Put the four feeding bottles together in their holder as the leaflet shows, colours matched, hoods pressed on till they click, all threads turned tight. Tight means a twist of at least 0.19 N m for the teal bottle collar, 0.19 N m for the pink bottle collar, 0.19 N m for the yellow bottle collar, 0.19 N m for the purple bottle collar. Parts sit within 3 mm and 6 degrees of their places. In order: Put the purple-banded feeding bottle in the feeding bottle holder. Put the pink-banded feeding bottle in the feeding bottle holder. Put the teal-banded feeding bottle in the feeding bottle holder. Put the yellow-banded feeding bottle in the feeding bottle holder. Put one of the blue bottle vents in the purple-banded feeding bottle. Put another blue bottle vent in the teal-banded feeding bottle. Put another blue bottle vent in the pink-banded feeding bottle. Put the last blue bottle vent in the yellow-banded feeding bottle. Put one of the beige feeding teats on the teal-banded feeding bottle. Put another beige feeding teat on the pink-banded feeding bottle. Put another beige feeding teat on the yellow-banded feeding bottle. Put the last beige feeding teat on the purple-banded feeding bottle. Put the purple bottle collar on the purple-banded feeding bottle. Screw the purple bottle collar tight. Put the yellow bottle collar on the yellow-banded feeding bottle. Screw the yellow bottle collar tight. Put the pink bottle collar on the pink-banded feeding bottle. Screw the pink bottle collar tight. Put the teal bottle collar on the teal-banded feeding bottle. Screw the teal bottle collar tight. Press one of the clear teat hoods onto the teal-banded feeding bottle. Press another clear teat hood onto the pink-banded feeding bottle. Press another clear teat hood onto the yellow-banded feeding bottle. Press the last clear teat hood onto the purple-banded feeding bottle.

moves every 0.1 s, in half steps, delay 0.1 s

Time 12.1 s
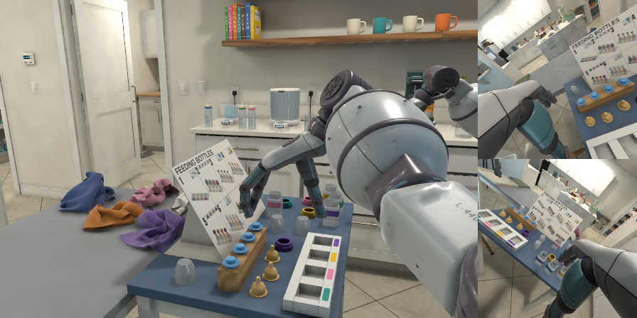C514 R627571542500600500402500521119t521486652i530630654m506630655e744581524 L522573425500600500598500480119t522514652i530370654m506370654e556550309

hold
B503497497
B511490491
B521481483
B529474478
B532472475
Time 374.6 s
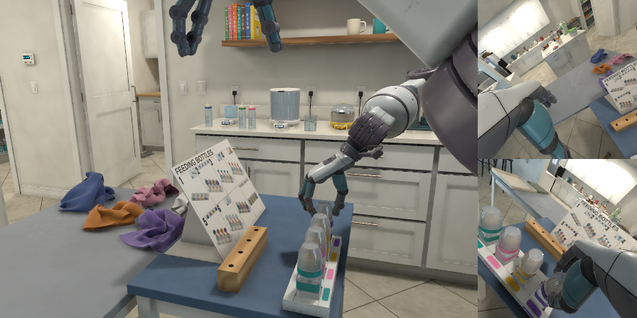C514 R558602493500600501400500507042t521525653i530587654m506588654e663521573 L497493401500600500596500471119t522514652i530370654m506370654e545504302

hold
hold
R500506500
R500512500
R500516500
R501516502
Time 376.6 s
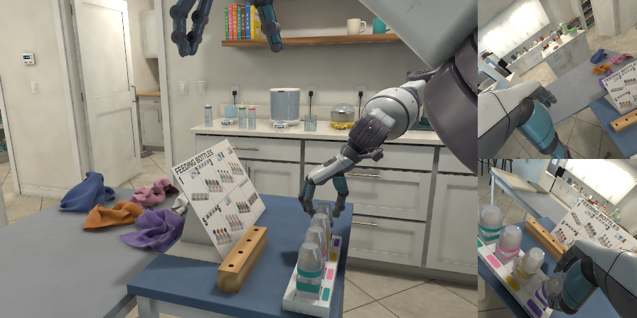C514 R558603493500600501400500507044t521523653i530587654m506588654e663522573 L496493401500600500596500471119t522514652i530370654m506370654e545504302

Rt500499500i500501500m500501500
Ri500501500m500501500
R500500500t500496500i500504500m500504500
R500496500t500492500i500511500m500511500
R500476500t500490500i500514500m500513500
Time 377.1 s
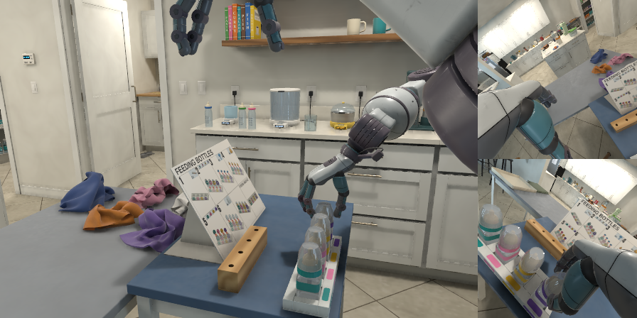C514 R558603493500600501400500507053t521519653i530592654m506593654e663522573 L497493401500600500596500471119t522514652i530370654m506370654e545504302

R500452500t500490500i500513500m500513500
R506428498t500494500e511468501
R512412493t500498500
R521404488i500502501
R527406486
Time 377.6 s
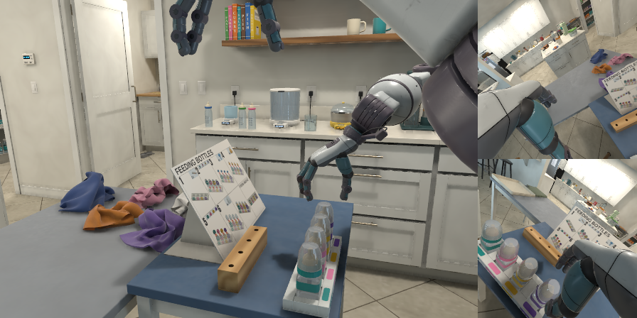C514 R561583492500600501400500507075t521510653i530606655m506606654e667516574 L497493401500600500596500471119t522514652i530370654m506370654e546503302

R527408486
R525416487497500500500e517470499
R521436491e514476499
R516460495e513482500
R509480495e506492501
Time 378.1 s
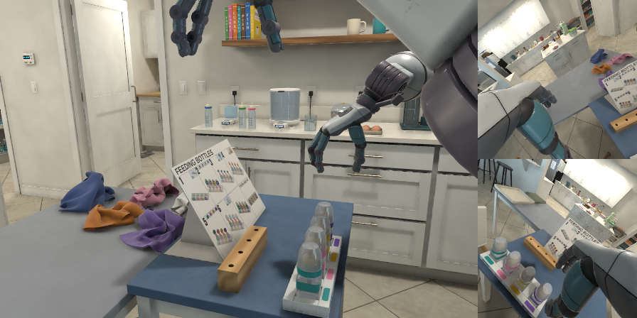C514 R567566489499600500400499507075t521510653i530606655m506606654e672510574 L497493401500600500596500471119t522514652i530370654m506370654e545504302

hold
hold
hold
R498500501
hold
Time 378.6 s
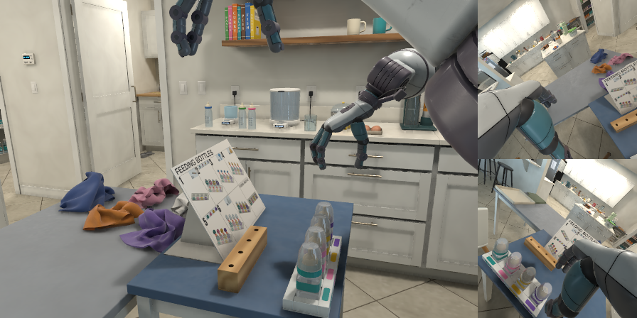C514 R567566489500600500400500507075t521510653i530606655m506606654e672510574 L496493401500600500596500471119t522514652i530370654m506370654e546503301

hold
hold
hold
hold
hold
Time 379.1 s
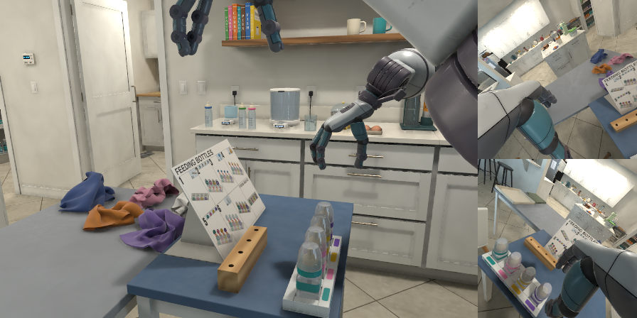C514 R567566489500600500400500507075t521510653i530606655m506606654e672510574 L497493401500600500596500471119t522514652i530370654m506370654e546503301

hold
hold
hold
hold
hold
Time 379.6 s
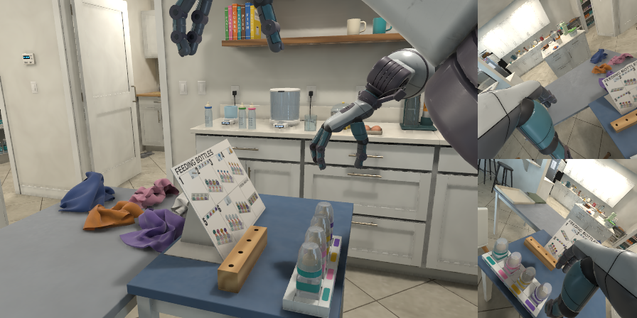C514 R567566489500600500400500507075t521510653i530606655m506606654e672510574 L497493401500600500596500471119t522514652i530370654m506370654e546503301

done
